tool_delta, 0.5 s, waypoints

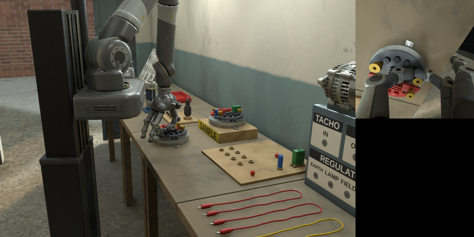R -59 490 1418, 0 100 1, -80 0 -61, 0, tips 0 -12 156, 30 96 176, 0 8 158, -30 95 175. Base. Camera 1353, 0 29 96, 100 1 0

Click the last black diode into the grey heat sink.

R500500516499500500500t500505499i500500500m500490497r500500500 B500500500
